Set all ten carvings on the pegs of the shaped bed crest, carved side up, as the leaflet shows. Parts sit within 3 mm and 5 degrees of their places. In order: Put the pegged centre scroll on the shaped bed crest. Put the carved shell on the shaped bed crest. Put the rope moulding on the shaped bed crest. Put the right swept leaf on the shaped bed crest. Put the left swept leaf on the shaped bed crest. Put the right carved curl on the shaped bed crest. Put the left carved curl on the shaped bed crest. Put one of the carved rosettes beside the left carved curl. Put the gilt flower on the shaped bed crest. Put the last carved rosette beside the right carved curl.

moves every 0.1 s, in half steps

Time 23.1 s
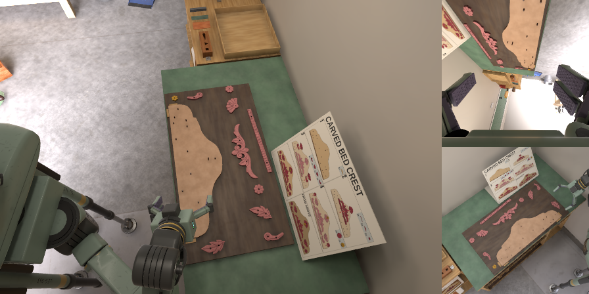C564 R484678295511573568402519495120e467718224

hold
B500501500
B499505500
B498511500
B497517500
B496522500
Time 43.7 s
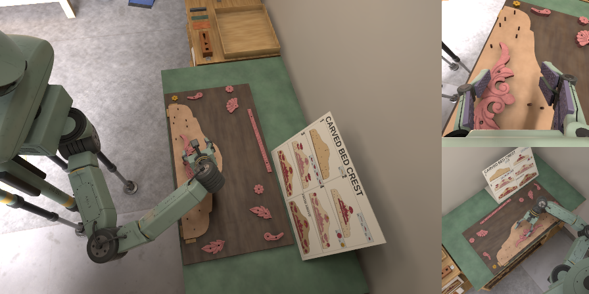C564 R488732362475569569589489543081e425719273

R543494577476446491500
R542500571476446486500
R540502565478446483500
R539502563480444482500e591450595
R536504562481444479500e572428595
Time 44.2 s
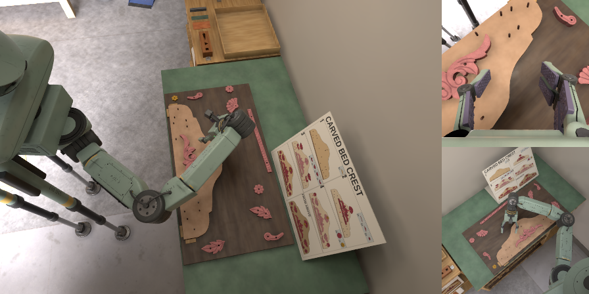C564 R499732380458584534554492584081e458704298

R537502559484444477500e551412591
R539500558488444475500e546430594
R541500562488442472500e542458596
R542504564492440470500e530454591
R543502565496440470500e521456583
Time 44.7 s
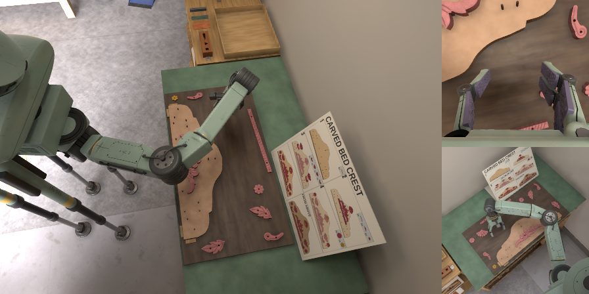C564 R510732398470595504499495600081e470687324

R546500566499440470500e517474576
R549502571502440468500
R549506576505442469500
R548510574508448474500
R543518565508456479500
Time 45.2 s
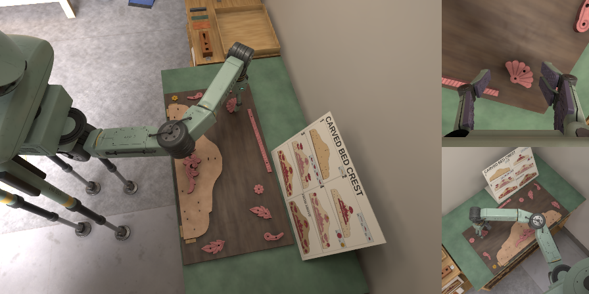C564 R522733418494600498448498585081e475685344

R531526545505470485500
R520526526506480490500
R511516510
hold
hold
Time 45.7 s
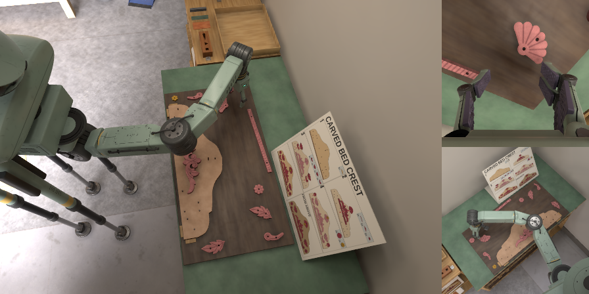C564 R525737423500600501438499578081e476687348

hold
hold
hold
R475502501500498500484
R448502503500496500500
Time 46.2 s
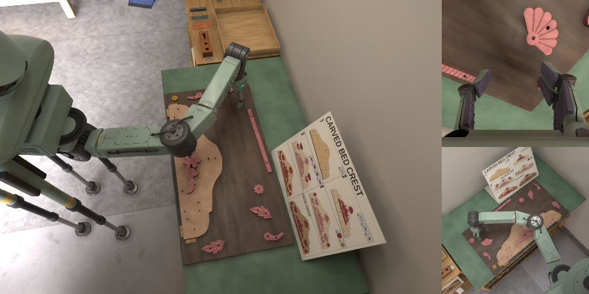C564 R522738423500600501437499578078e476687346

R432500503500496500500
R426500504500496500500
R437502502498496501500
R457502502
R479500500501498502500
